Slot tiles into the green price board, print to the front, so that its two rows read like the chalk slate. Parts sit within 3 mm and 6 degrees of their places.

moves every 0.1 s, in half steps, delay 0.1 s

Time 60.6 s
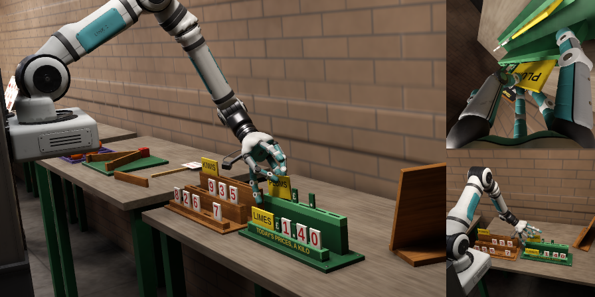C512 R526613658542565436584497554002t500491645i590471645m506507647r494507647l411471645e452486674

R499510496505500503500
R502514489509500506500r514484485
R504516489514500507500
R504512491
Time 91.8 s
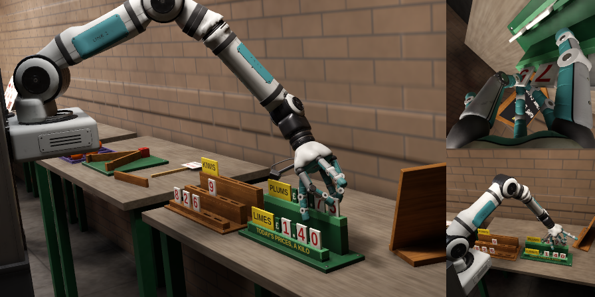C512 R554617611533580450585498552003t500492646i589471645m505508647r494508647l400468640e463493641

Rt500506497m496495497r504496497
Rt500499500m501500500r500501500
Rm501501500
Rt500499499r500500499
Rm500500499r500500499
Rt500498499m501502499r499502499
Rt500493500i508498496m504505500r497505500l496499497
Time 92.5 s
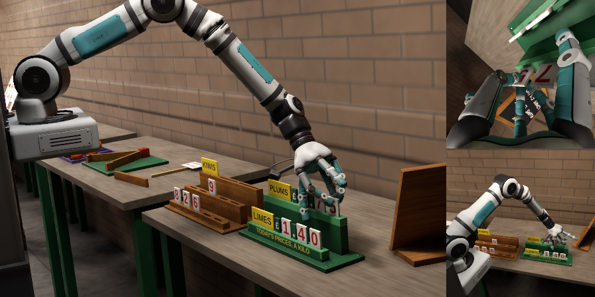C512 R554617611533580450585498552008t500489646i589471645m507509647r492510647l400468640e463493641

Rt500489500i513496492m505507500r496506500l492497493
Rt500492500i517495489
Rt500497500i515495489l494498495
Ri511496492l494498496
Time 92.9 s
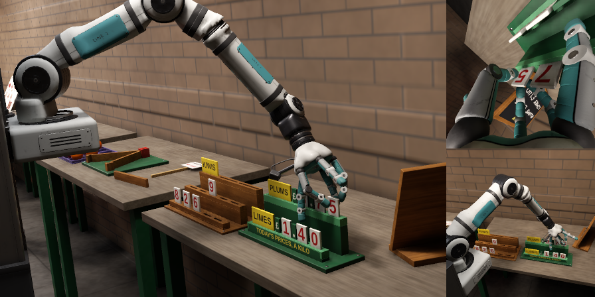C512 R554617611533580450585498552023t500479646i602467638m511515647r489515646l397466638e463493641

R498496498i508497494l489497491
R498488498l491497492
R498478498
R498466500i501500499
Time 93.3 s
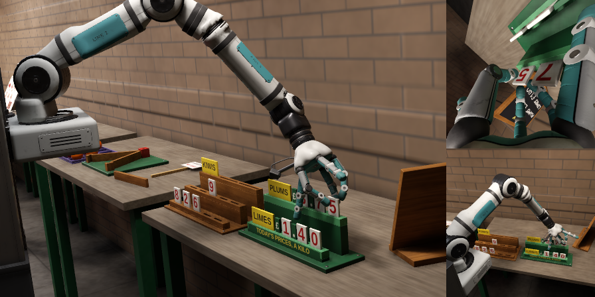C512 R554616611533580450585498552024t500480646i611464631m512516647r488516647l389464630e463492641

R498454500i502500498
R498436498
R497424495i503499497
R495416485
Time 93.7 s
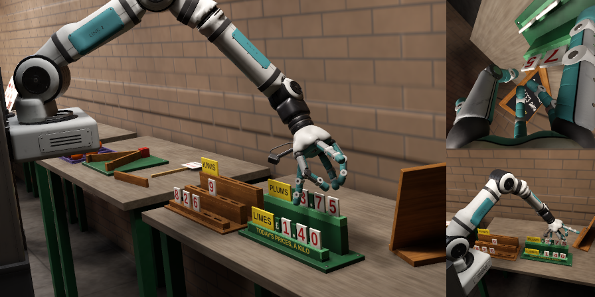C512 R554605611533580450585497552024t500480646i610464631m512516647r488516647l387463629e460486641

R492410473
R489412459
R488418451
R486434452
